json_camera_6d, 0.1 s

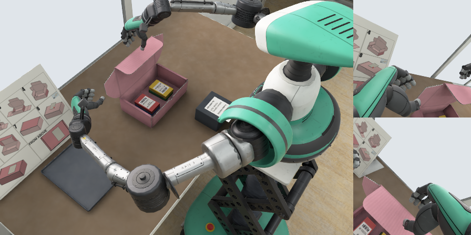R -157 -273 1306, -4 61 79, -92 -34 21, 41, tips 14 18 124, 21 73 125, 4 74 125, -13 70 122, -28 69 109. L -288 -78 1246, 50 -38 78, 83 46 -31, 33, tips 15 -23 124, 22 -71 125, 4 -71 125, -12 -72 122, -27 -73 109. Base. Camera 1164, 3 -59 -80
{"right": {"position": [-0.157, -0.273, 1.306], "rotation": [-0.398, 0.716, -0.574, -0.916, -0.339, 0.214], "gripper": 0.041, "thumb": [0.014, 0.018, 0.124], "index": [0.021, 0.073, 0.125], "middle": [0.004, 0.074, 0.125], "ring": [-0.013, 0.070, 0.122], "little": [-0.028, 0.069, 0.109]}, "left": {"position": [-0.288, -0.078, 1.246], "rotation": [0.238, -0.801, -0.549, 0.832, 0.460, -0.311], "gripper": 0.033, "thumb": [0.015, -0.023, 0.124], "index": [0.022, -0.071, 0.125], "middle": [0.004, -0.071, 0.125], "ring": [-0.012, -0.072, 0.122], "little": [-0.027, -0.073, 0.109]}, "base": [0.000, 0.000, 0.000]}

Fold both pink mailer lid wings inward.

{"right": {"position": [-0.131, -0.315, 1.312], "rotation": [-0.423, 0.632, -0.649, -0.902, -0.365, 0.233], "gripper": 0.035, "thumb": [0.014, 0.023, 0.125], "index": [0.021, 0.071, 0.126], "middle": [0.004, 0.071, 0.126], "ring": [-0.013, 0.070, 0.122], "little": [-0.027, 0.073, 0.109]}, "left": {"position": [-0.288, -0.078, 1.246], "rotation": [0.238, -0.802, -0.548, 0.832, 0.460, -0.310], "gripper": 0.033, "thumb": [0.015, -0.022, 0.124], "index": [0.021, -0.071, 0.125], "middle": [0.004, -0.071, 0.125], "ring": [-0.012, -0.072, 0.122], "little": [-0.027, -0.073, 0.109]}, "base": [0.000, 0.000, 0.000]}
